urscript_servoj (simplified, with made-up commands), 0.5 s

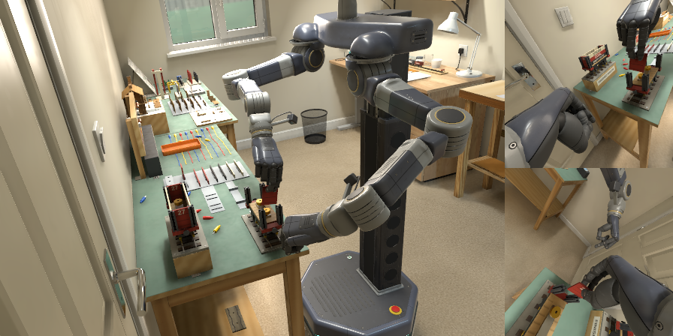R joints -13 82 -86 69 77 -53 -10, 418 256 195, 17 1 -98, -1 100 1, 0, tips 15 38 124, 24 53 125, 6 53 125, -10 43 56, -22 42 51. L joints 89 76 -96 61 135 -72 -68, 432 469 145, 2 -39 -92, -84 49 -23, 0, tips 21 -44 81, 17 -48 125, 6 -44 74, -10 -40 66, -22 -39 60. Torso joints 616. Base. Camera 692 1175 719, -22 -87 -43, -95 29 -11
right: servoj([-0.2310, 1.4318, -1.4988, 1.2102, 1.3493, -0.9174, -0.1811])
right: rq_move(255)
right: set_thumb([0.015, 0.038, 0.124])
right: set_index([0.024, 0.053, 0.125])
right: set_middle([0.006, 0.053, 0.125])
right: set_ring([-0.010, 0.043, 0.056])
right: set_little([-0.022, 0.042, 0.051])
left: servoj([1.5485, 1.3256, -1.6732, 1.0578, 2.3609, -1.2503, -1.1874])
left: rq_move(255)
left: set_thumb([0.021, -0.044, 0.081])
left: set_index([0.017, -0.048, 0.125])
left: set_middle([0.006, -0.044, 0.074])
left: set_ring([-0.010, -0.040, 0.066])
left: set_little([-0.022, -0.039, 0.060])
set_torso([0.616])
set_base([0.000, 0.000, 0.0000])

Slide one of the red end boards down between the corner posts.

right: servoj([-0.2338, 1.4032, -1.5033, 1.1999, 1.3453, -0.9018, -0.2044])
right: set_thumb([0.016, 0.047, 0.121])
right: set_index([0.022, 0.049, 0.124])
right: set_middle([0.005, 0.048, 0.122])
right: set_ring([-0.010, 0.044, 0.056])
set_base([0.000, 0.000, 0.0001])
